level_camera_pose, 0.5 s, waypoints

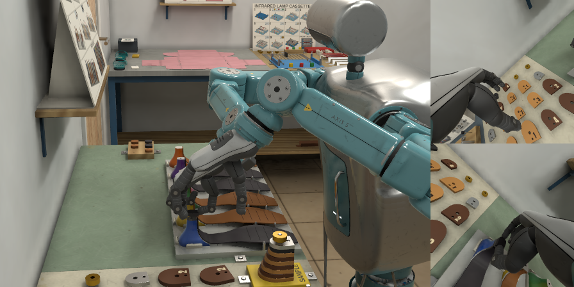R -40 527 1075, 0 100 0, -100 0 -8, 9, tips 17 29 106, 18 64 107, 7 43 72. L 1 395 836, 0 100 0, 99 0 12, 80, tips 15 1 125, 24 -94 125, 7 -94 125. Base. Camera 602, 1 32 95, 100 -2 0
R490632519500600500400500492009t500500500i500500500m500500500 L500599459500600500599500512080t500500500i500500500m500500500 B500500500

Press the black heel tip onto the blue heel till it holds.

R490635519500600500400500492000t502520491i504482490m500500494
